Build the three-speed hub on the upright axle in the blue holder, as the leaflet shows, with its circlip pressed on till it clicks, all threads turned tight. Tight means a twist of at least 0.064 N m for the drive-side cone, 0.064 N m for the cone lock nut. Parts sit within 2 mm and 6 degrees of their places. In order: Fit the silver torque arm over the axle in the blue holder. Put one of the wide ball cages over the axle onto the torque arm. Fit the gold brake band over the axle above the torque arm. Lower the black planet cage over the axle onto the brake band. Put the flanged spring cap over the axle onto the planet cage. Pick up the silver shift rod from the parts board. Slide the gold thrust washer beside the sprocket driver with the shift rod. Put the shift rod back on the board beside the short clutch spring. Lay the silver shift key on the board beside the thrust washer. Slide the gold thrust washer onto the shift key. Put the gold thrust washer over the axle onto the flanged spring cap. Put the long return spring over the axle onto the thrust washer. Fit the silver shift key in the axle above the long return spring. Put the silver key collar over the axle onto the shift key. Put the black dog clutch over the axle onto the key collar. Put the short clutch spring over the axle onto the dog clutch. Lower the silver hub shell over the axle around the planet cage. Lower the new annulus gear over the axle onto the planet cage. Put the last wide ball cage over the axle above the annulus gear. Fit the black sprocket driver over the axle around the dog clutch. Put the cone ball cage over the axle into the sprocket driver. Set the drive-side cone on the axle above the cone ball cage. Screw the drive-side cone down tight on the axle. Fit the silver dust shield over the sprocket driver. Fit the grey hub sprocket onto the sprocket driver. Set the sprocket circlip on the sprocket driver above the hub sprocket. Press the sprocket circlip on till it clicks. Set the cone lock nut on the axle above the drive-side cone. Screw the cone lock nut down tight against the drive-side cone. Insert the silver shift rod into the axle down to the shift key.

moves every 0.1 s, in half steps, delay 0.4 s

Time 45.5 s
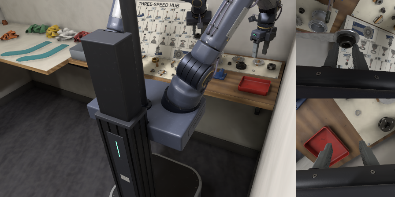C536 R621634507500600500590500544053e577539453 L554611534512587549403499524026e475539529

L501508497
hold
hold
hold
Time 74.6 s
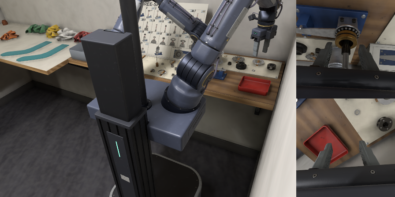C536 R622632507501600499588500547053e577538453 L563647530526587543414500551052e491551535

R558500531482434473500 L479410506496486502500
R558510531485438474500 L463434515495474503500
R553528529489442474500 L444462522491458505500
R548548527494446474500 L428486530488446504500
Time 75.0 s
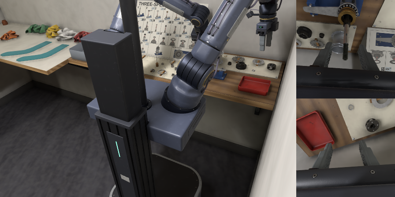C536 R631627512515598488565500576053e579542461 L562624530525587543414500551052e479543532

R539568523497456477500 L414510535484434504500
R530582519497464481500 L405524537483428502500
R518580513500476487500 L403530538482426500500
R512570510503484492500 L402532537481424498500
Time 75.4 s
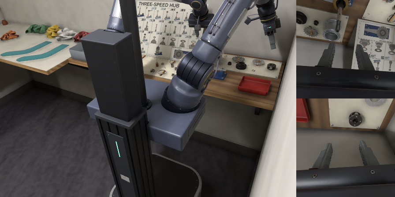C536 R642629517534593488532500595053e581544465 L556613532517588543407500536033e475540531

R505550504502492495500 L404532536481424494500
R500532500501496497500 L404530536483424493500
R497514499 L406530536484424490500
R499502498 L410530535486426489500
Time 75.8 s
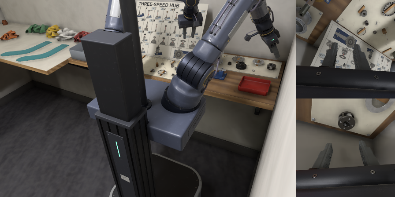C536 R649645522548588497506501600053e584549470 L538617540496593536401501488031e467538533

L410530535486426487500
L411530536488424486500
L415528536492428484500
L419526535494430483500
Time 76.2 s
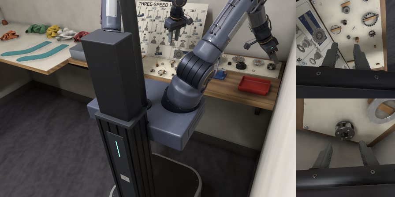C536 R650652522550587499502500600053e585552473 L519623547486597518422501438031e454536534

L429522532497440486500
L446518525499452489500
L463512516498466492500
L473508509499478494500
